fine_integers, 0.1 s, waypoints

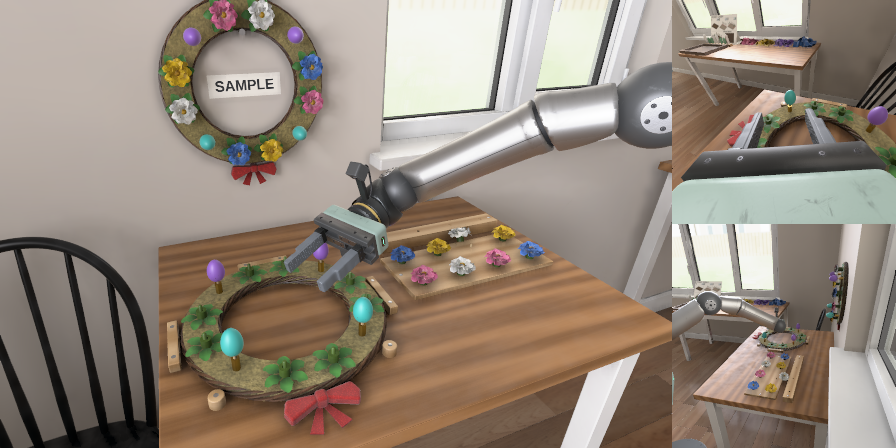R 756 217 123, 26 92 -30, 96 -26 2, 60. Base. Camera 483 645 454, 42 -79 -45, -88 -47 0
75578,21681,12314,-16488,-12747,-12286,6018,0,0,0

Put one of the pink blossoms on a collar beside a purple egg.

72262,13600,12790,-16152,-14409,-10802,6018,-13,-13,0
